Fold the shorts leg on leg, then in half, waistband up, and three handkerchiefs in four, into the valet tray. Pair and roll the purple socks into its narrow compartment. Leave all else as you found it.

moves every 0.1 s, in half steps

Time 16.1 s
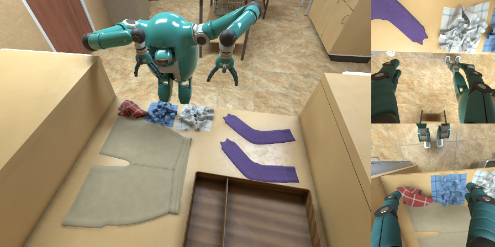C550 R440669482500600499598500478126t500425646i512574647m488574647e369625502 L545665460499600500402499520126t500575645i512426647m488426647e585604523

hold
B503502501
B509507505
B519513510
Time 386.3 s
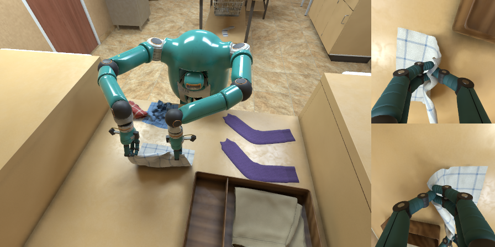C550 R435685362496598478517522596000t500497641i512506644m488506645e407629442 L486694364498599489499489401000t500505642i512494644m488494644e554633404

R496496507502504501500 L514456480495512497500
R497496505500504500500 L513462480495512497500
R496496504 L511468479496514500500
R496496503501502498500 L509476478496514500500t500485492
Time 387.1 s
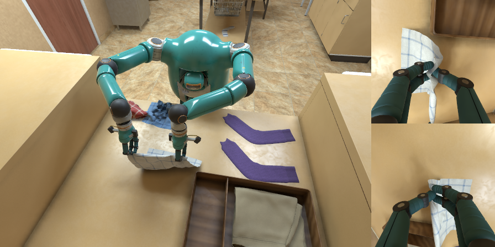C550 R434684363496598479520521596000t500497641i512506644m488505645e406629443 L489684356496598482482481403000t500505642i512494644m488494644e555629404

R497514496 L497528476496504500500
R498514495 L497528479
R498508495 L498520486497502501500
hold
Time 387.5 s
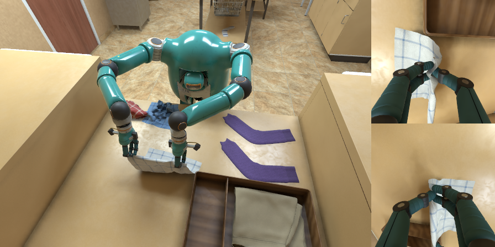C550 R434687362496598480520521596000t500497641i512506644m488505645e406630443 L488690351496598479480479404000t500505642i512494644m488494644e553632404

hold
hold
hold
R501484503497502501500 L498478504498500499500
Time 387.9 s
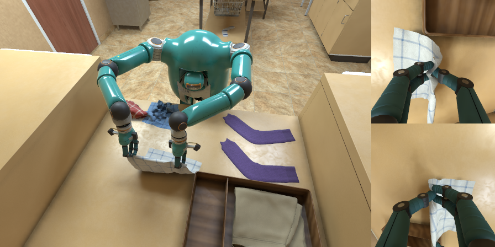C550 R434687362496598479520521596000t500497641i512506644m488505645e406630443 L488690351496598479479479405000t500505642i512494644m488494644e553632404

R502466505 L498456508497500501500
R502452510495500502500 L497440510495500502500
R504450511495500502500 L498442513495500502500
R503446513495500502500 L497438514495500502500
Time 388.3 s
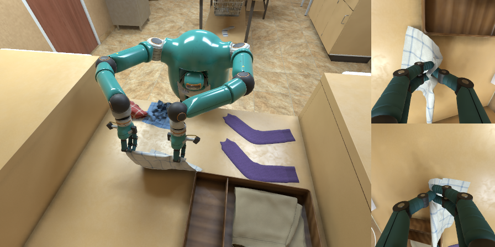C550 R434678364494597476520525595000t500497641i512506644m488505645e405626445 L488679352495597476480475405000t500505642i512494644m488494644e555626405

R506446514495500502500e492468516 L501438516495500502500
R507442517493500501500e490466520 L502438519493500501500
R507442522493500501500e491468518 L505436521493500501500
R508442524493500501500 L505436525493500501500
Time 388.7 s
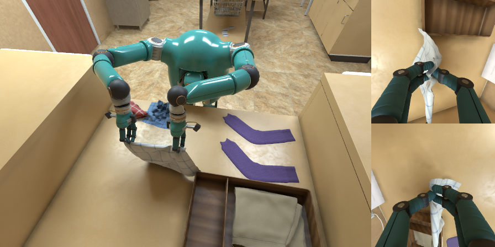C550 R435665367493595471520530593000t500497641i512506644m488505645e403619449 L488665356494595471480470407000t500505642i512494644m488494644e558618406

R510444525493500501500 L507442526493500501500
R511442528493500501500 L506444528493500501500
R511444530495500502500 L508446529495500502500
R510450530495500502500 L509450531495500502500
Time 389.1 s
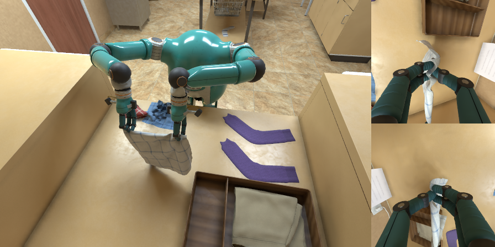C550 R438653373493594466520535592000t500497641i512506644m488505645e400614453 L490653362493594466480465408000t500505642i512494644m488494644e563611408

R510456525495500502500 L509458527495500502500
R505474516 L505474516
R504490506i500487494
L500502500500500500500
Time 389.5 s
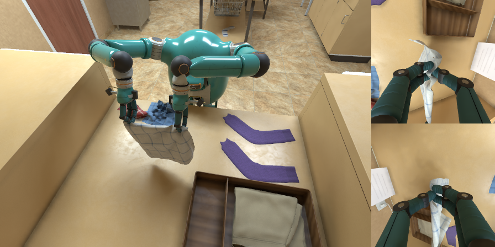C550 R439647377492593464520537591000t500497641i512506644m488505645e399611455 L491647366492593463480463409000t500505642i512494644m488494644e565608410

Rt500513493
R500500500
Rm500486493
hold
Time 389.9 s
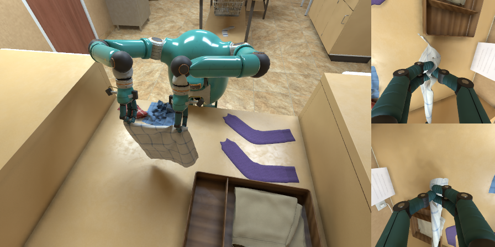C550 R439647377492593464520537591000t500497641i512506645m488505645e400611455 L491647366492593463481462409000t500505642i512494644m488494644e566608410

hold
hold
hold
hold
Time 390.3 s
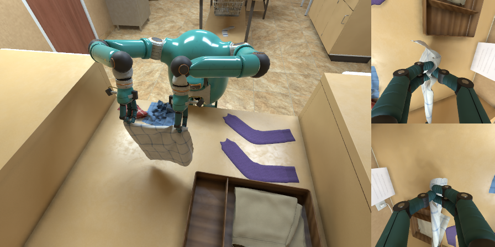C550 R439647377492593464520537591000t500497641i512506645m488505645e400611455 L491647366492593463480462409000t500505642i512494644m488494644e566608409

hold
hold
hold
hold
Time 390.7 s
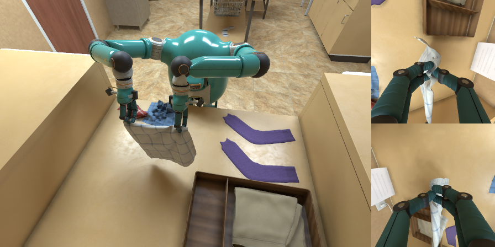C550 R439647377492593464520537591000t500497641i512506645m488505645e400611455 L491647366492593463480462409000t500505642i512494644m488494644e566608409

hold
hold
hold
hold
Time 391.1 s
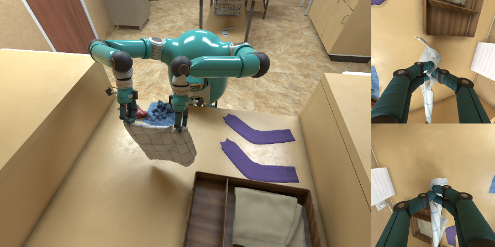C550 R439647377492593464520537591000t500497641i512506645m488505645e400611455 L491647366492593463480462409000t500505642i512494644m488494644e566608410

R499496515503500499500 L500508513503500499500
R496492529505500498500 L501516530505500498500
R496490538507500499500 L501520538507500499500
R495490540507500499500 L501520538507500499500
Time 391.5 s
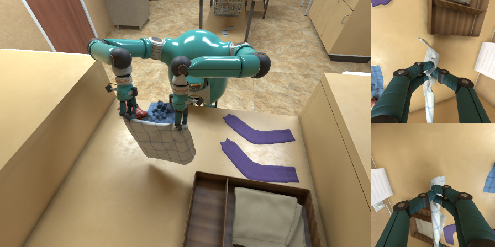C550 R438646382493594467520534592000t500497641i512506645m488505645e398611457 L491650371493594466480465408000t500505642i512494644m488494644e567609409

R497492541508498497500e487490520 L501522538510500498500
R496494543510500498500e488486523 L502522541510500498500
R497496546510500498500e488494519 L502520544510500498500
R499494547510500498500e487494520 L504516545508500497500
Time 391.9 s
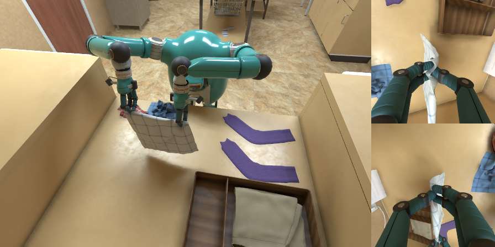C550 R438645391494596472520528594000t500497641i512506645m488505645e395609462 L491655380494596472480472406000t500505642i512494644m488494644e568610409

R498498548510500498500 L503516547510500498500
R499500551510500498500 L504516549510500498500e508496502
R501500559507500499500 L507510557511500496500
R503502564507500499500 L509510563511500496500
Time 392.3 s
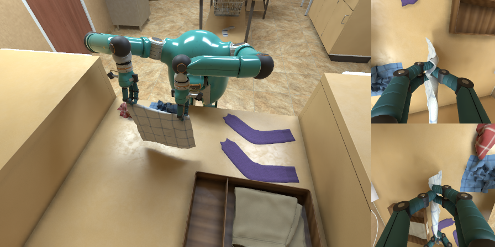C550 R438644401495597478520523595000t500497641i512506644m488505645e391608467 L492658389495597478479477405000t500505642i512494644m488494644e569609409

R503506564510500498500 L509510563513500497500
R502506557510500498500t500514493 L508512556513500497500
R500508540510500498500 L505516538513500497500
R499514520510500498500 L503522520510500498500
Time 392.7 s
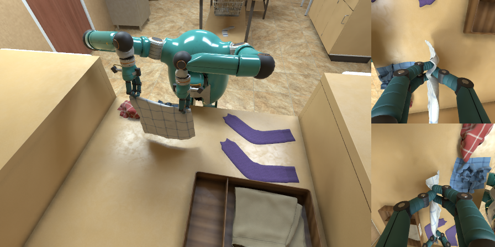C550 R439646415496599484520516597000t500497642i512506645m488506645e388608473 L494660403497599487479487403000t500505642i512494644m488494644e570610409

R497532496 L499536497507500499500
R495548479505500498500t500514492i500486494 L497552479505500498500
R491552469m500485493 L495554466
R491548464 L494550463
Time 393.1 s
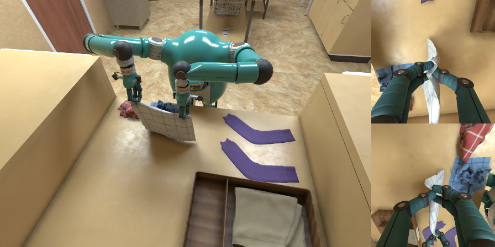C550 R438654412498599488520512597000t500497642i512506645m488506645e388612470 L493669400498600491479491403000t500505642i512494644m488494644e569615407

R490544461e505514482 L493546461500500500500
R490542457t500515492i500486493e505514482 L493546456
R490542454e507518477 L492542453
R489542452e508520475 L491542451
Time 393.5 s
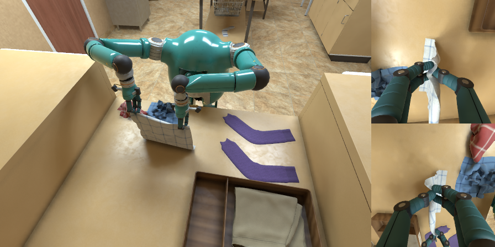C550 R436663404498599489520512597000t500497642i512505645m488506645e389616466 L492678392498600492479491403000t500505642i512494644m488494644e567621405

R487540451e510516476 L491542451
R489540452m500484492e511520474 L493542452
R489540452e511522474 L493542452
R489540452 L493542452
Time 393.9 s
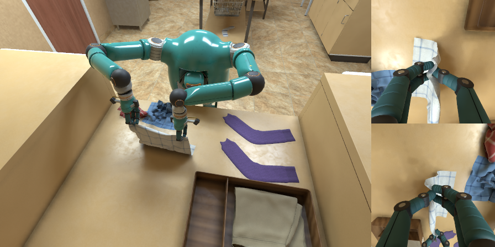C550 R434672394498599489520512597000t500497642i512505645m488506646e391620460 L489687382498600492479492403000t500505642i512494644m488494644e564627404

R490540454497502501500 L493542452496500500500
R489542456495502502500 L493544452
R489542456495500502500 L491546451493500501500
R489542456495500502500 L492550449493500501500
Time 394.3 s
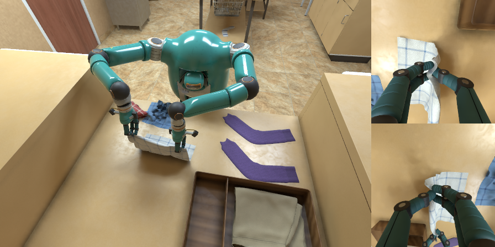C550 R432679386497599487521513597000t500497642i512505645m488505646e394624455 L488695374498599490479490403000t500505642i512494644m488494644e559632403

R488542458495500502500 L492550449493500501500
R488540458 L492548449493500501500
R488540458496500500500 L495546453493500501500
R489538456495500502500 L496542455493500501500
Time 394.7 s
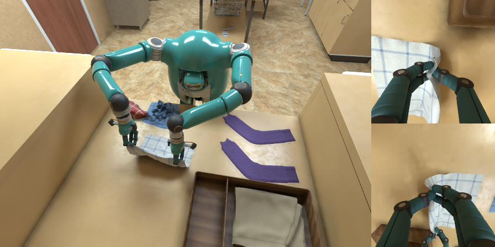C550 R430689376497599484521516597000t500497642i512505645m488506646e397630451 L485706363497599486479485403000t500505642i512494644m488494644e554639404

R490538459495500502500 L496536460493500501500
R489538461495500502500e516516481 L498532465494500499500
R489538461 L497524471493500501500
R489536461495500502500 L498518477
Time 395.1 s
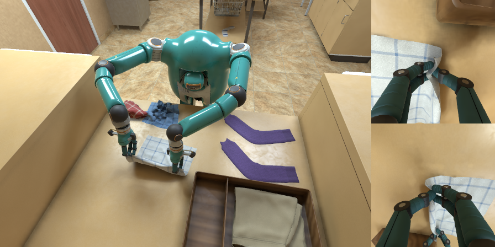C550 R429697368496598482520519596000t500497642i512506645m488505646e401634446 L484712356496598482479481404000t500505642i512494644m488494644e550643404

R489536463 L502510483496500500500
R489536463495500502500 L501506489
R491534464495502502500
R492534467495502502500
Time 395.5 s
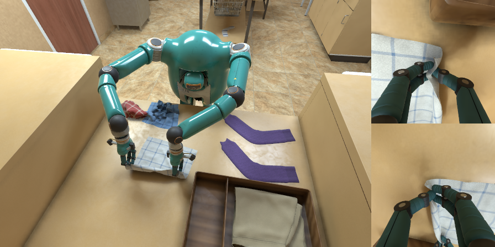C550 R427704360495598479520522595000t500497642i512506645m488505646e405639442 L483713353496598480479479404000t500505642i512494644m488494644e548644405

R492532467495500502500 L502500496
R494532468 L500500496
R493530470496500500500
R494526472
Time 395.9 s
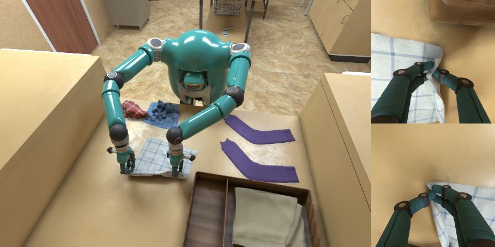C550 R425711353495597476520524595000t500497642i512505645m488505646e410644439 L483713353496598480479479404000t500505642i512494644m488494644e548645405

R495516484497500501500
Lm500514494
hold
R498500499
Lt500485492
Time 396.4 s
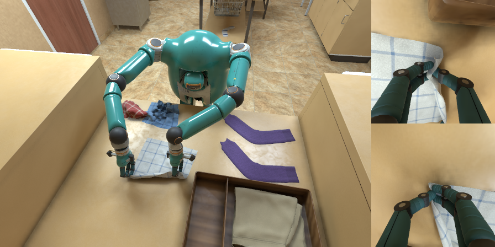C550 R425713351495597475520526595000t500497642i512505645m488505646e412646438 L483713353496598480479479404000t500505642i512494644m488494645e548644405

hold
Rm500485492
R499500497497500501500t500508495i500492495m500491495 L498500495495500502500t500492495i500507497m500508496
R502500492t500498500i500500499m500499499 L496500491492500503500t500502500i500499500m500499499
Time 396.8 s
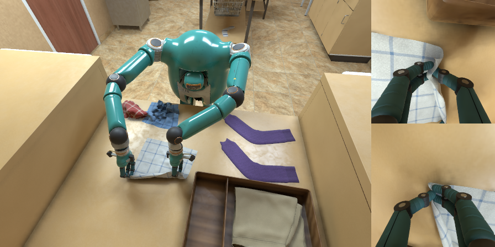C550 R425713350494596474520527594000t500497642i512506645m488506646e412646438 L483713352495597477479477405000t500505642i512493644m488494645e548644405

R500500487497500501500t500482503i500514501m500514501 L496498482492500503500t500517503i500485502m500485502
R500500482495500502500t500488504i500508502m500508501 L495498475492500503500t500511504i500491502m500491502
R498500481493500501500t500483503i500514502m500515501 L491498473490500502500t500517503i500486502m500484502
R497500483493500501500t500495501i500505501m500505501 L491498473488500501500t500506501i500495501m500494501
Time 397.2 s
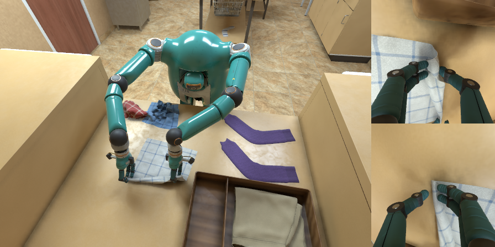C550 R424713347494595470520530593020t500480646i512518647m488518647e414647437 L482713347494596471480471407023t500521646i512481647m488481647e546645405

R496498482493500501500t500492500i500508500m500508500 L491498469487500503500t500507500i500493500m500493500
R497498480493500501500t500497500i500503500m500503500 L490498466489500504500t500502500i500497500m500497500
R497498480492500503500t500496500i500505500m500504500 L490498466489500504500t500503500i500497500
R497498483492500503500m500503500 L490498466487500503500i500498500m500498500
